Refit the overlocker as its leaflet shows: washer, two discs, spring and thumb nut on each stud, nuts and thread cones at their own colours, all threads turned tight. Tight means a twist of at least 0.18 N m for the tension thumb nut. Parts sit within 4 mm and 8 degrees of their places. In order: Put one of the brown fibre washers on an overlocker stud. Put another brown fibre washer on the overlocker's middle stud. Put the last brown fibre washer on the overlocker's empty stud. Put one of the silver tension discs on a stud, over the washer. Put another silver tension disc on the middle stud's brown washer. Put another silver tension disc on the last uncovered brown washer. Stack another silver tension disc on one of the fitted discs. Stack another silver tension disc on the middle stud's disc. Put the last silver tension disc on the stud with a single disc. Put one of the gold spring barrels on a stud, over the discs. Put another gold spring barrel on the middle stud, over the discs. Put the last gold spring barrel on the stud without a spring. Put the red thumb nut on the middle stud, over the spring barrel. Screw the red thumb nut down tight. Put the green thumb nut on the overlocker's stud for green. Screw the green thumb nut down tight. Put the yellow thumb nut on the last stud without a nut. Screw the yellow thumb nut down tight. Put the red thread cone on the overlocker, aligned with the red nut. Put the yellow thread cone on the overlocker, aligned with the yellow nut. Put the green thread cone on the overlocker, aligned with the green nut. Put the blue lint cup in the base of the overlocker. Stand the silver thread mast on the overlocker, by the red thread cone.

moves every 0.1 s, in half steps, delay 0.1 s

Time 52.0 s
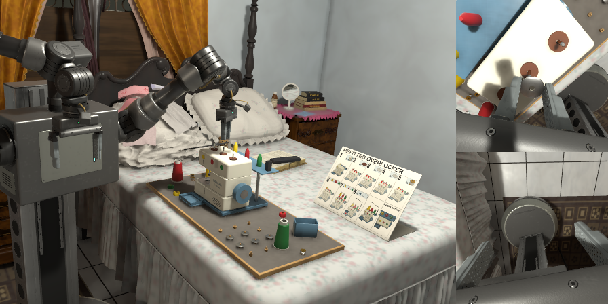C518 R405607534500600500431500427110e338525522 L504632706500600499457500410029e485549645

L450496573
L466512549
L485514526
hold
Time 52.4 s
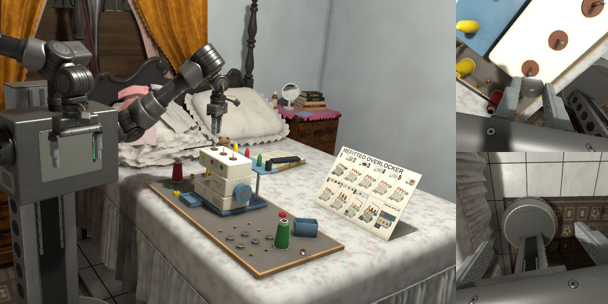C518 R405607534500600500431500427110e338525522 L494631720500600500457500410029e485549659

hold
hold
hold
L498522499
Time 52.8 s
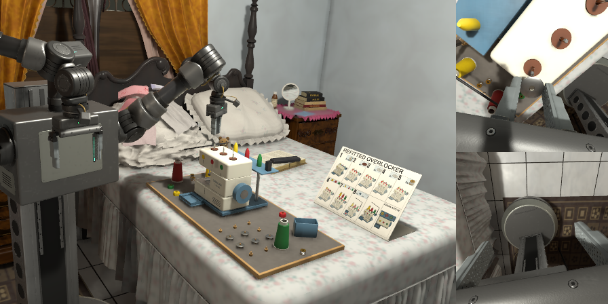C518 R405607534500600500431500427110e338525522 L494631720500600500457500410029e485549659

L499542497
L501556498e517520504
L501554498
L500546500
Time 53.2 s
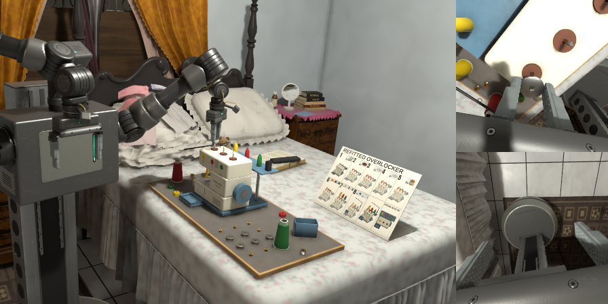C518 R405607534500600500431500427110e338525523 L494641720500600500457499410029e488553660

L499538502
L500534500
L498532499
L498520499
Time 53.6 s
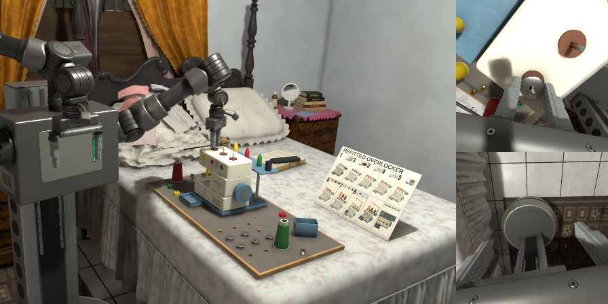C518 R405607534500600500431500427110e338525523 L494647720500600500457500410029e490556661

L500508500
L500502500
hold
hold
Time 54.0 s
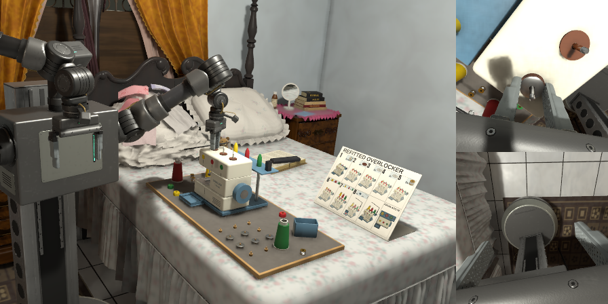C518 R405607534500600500431500427110e338525523 L494648720500600500457500410029e491558661

L500502500500500500514
hold
hold
hold
hold
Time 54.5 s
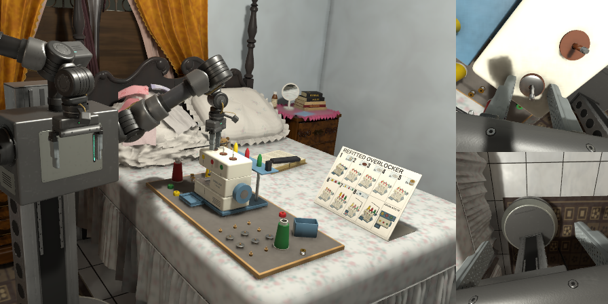C518 R405607534500600500431500427110e338525523 L494648720500600500457500410043e491558661

hold
L500488500
L500462500
L504436491
L508420474
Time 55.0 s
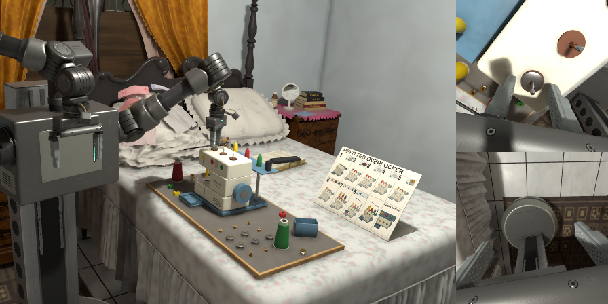C518 R405607534500600500431500427110e338525523 L495642719500600500457500410043e489554659

L519430448
L534464419
L542496400
L546510394
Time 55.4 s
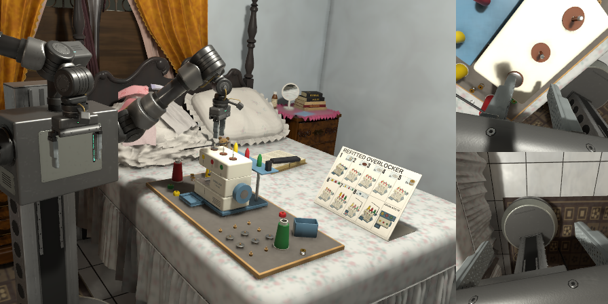C518 R405607534500600500431500427110e338525523 L500632705500600500457500410043e485549645

L546512394
L543510394
L542510396e478502426
L543510394e474500431
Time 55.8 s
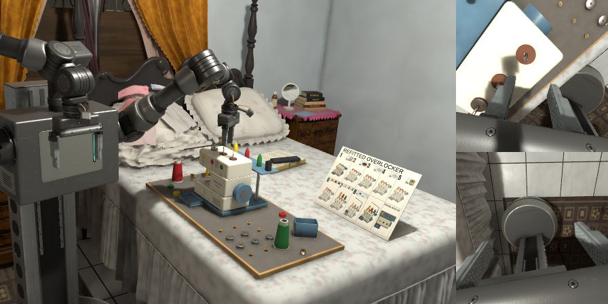C518 R405607534500600500431500427110e338525523 L509634686500600500457500410043e484551632

L545512395
L545512395
L542514396
L542518396
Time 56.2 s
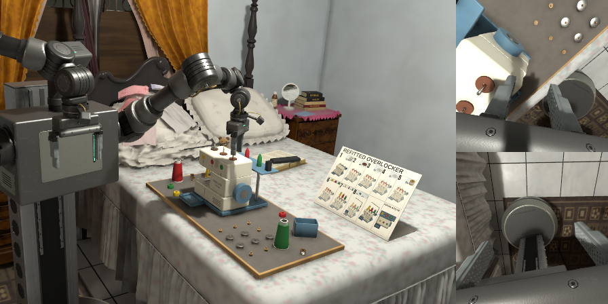C518 R405607534500600500431500427110e338525523 L519636662500600500457500410043e479554615

L542530400
L540548406
L534568419
L527588436
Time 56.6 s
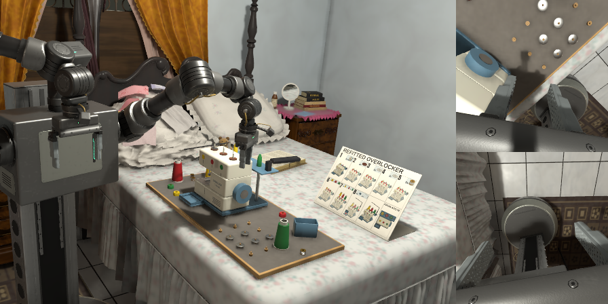C518 R405607534500600500431500427110e338525523 L527645643500600500457500410043e479560606

L519600458e523556474
L513610475e525560481
L505614489
L502618497
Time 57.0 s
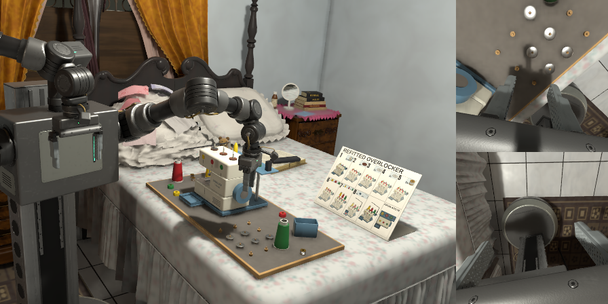C518 R405607534500600500431500427110e338525523 L530666637500600500457500410043e484574602

L500616500
L499616502
L499604502
L499582502
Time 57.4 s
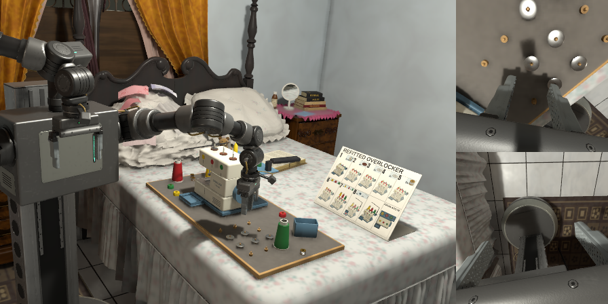C518 R405607534500600500431500427110e338525523 L530686637500600500457500410043e489586601

L500552500
L498526499
hold
hold
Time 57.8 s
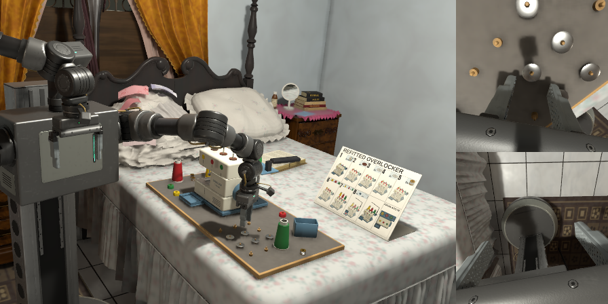C518 R405607534500600500431500427110e338525523 L530695637500600500457500410043e492595601

hold
L502526501
L504552501
L502562501
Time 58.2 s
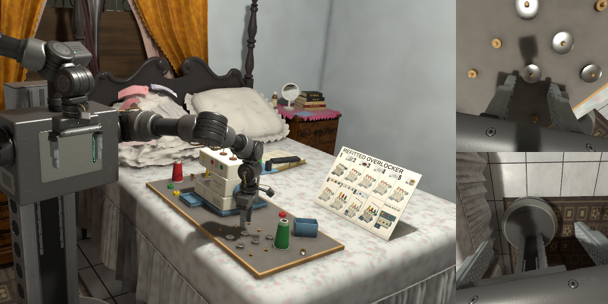C518 R405607534500600500431500427110e338525523 L530700637500600500457500410043e493599601

L500552500
L500530500
hold
hold
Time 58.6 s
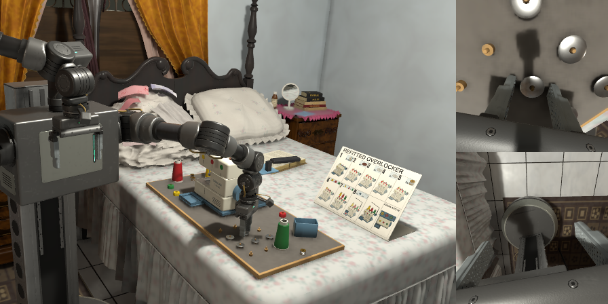C518 R405607534500600500431500427110e338525523 L530707637500600500457500410043e494604601

L500502500500500500460
L500502500500500500460
L500502500500500500460
L500502500500500500460
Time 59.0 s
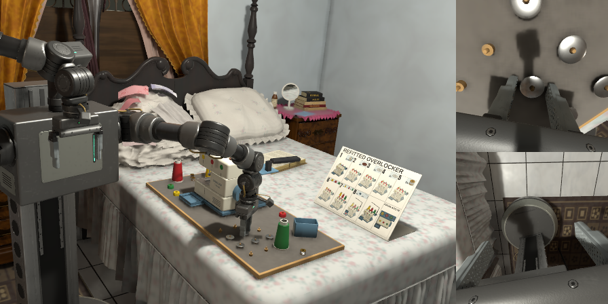C518 R405607534500600500431500427110e338525523 L530707637500600500457500410030e494604601

Le501486503
hold
L500498500
L500482500
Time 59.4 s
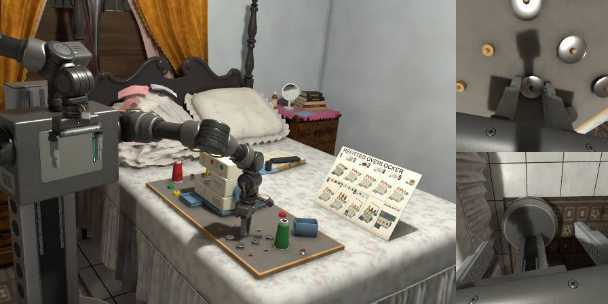C518 R405607534500600500431500427110e338525523 L530707637500600500457500410029e494603602

L500460500
L498430499
L497408501
L499394502500500500500
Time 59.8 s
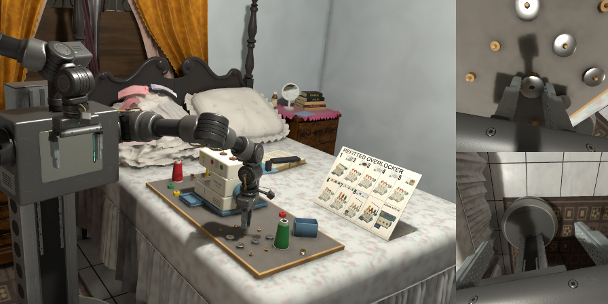C518 R405607534500600500431500427110e338525523 L530694637500600500457500410029e491593601

L499392504
L495392511
L491392520
L487396533
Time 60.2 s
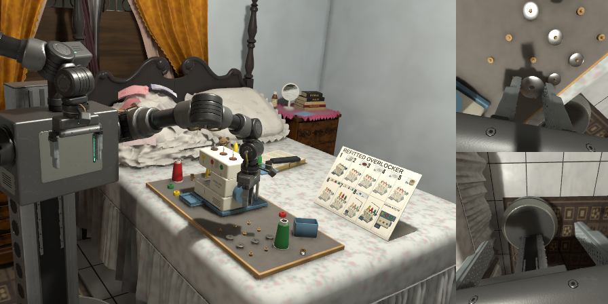C518 R405607534500600500431500427110e338525523 L529674638501600500457500410029e488581601

L484402545e480424530
L478410560e482428536
L473420571e486436541
L471432582e491446545
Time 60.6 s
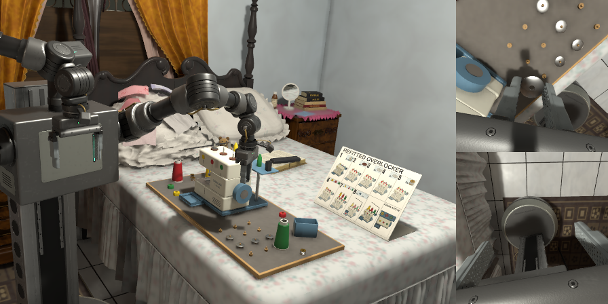C518 R405607534500600500431500427110e338525523 L526654648501600500457500410029e484567606

L468442589
L464452594
L465462597
L464464599
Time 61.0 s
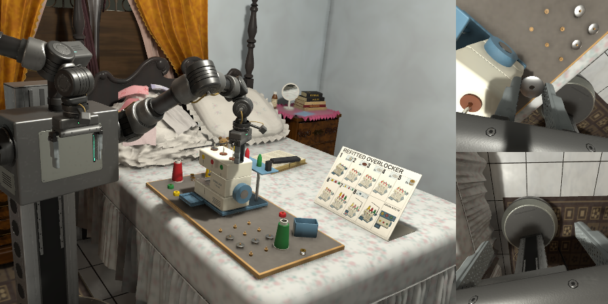C518 R405607534500600500431500427110e338525522 L519643666500600499457500410029e483558616

L463466600
L463466600
L464466599
L464466599
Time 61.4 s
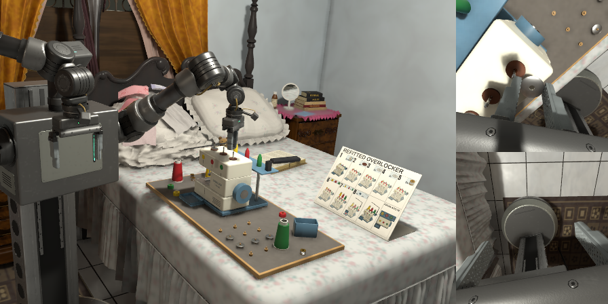C518 R405607534500600500431500427110e338525522 L512635686500600499457500410029e485553629

L464470594e491472574
L471486575
L481504550
L490510525
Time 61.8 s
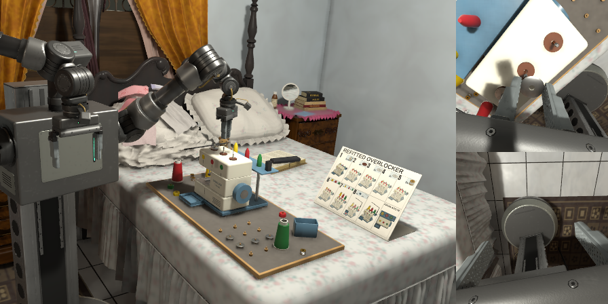C518 R405607534500600500431500427110e338525522 L505630703500600499457499410029e484548644

hold
hold
hold
hold
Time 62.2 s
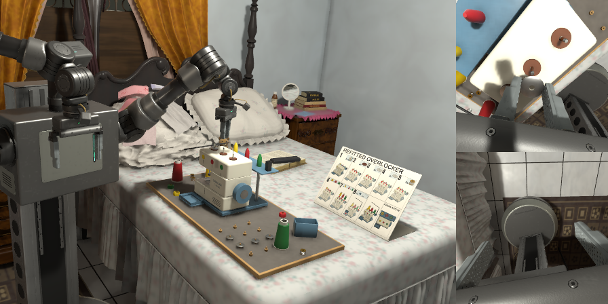C518 R405607534500600500431500427110e338525522 L504631705500600500457500410029e485549646

L500524500
L501544498
L501554498
L500552500
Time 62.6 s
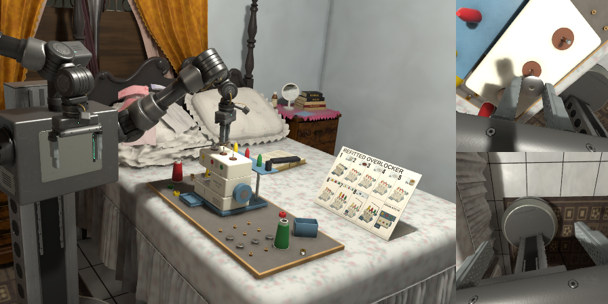C518 R405607534500600500431500427110e338525523 L505638705500600500457500410029e488553646

L498548499
L498540499
L500534500
L500530500
